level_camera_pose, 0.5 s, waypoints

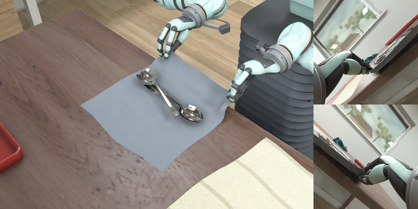R -15 597 811, -49 72 -49, -54 -69 -47, 0, tips 13 32 105, 20 41 105, 2 39 105. L 133 599 643, -56 72 -42, 54 70 47, 0, tips 7 -42 103, 20 -40 105, 3 -54 104. Base. Camera 629, -4 69 72, 100 6 0
R496649453451572451446431453000t500500500i500500500m500500500 L533650411444572458554570547000t500500500i500500500m500500500 B500500500

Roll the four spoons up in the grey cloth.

R493644450471590467432456441000t501515495i497492496m502495497 L530644408463589475567544559000t507486495i496511495m500503499
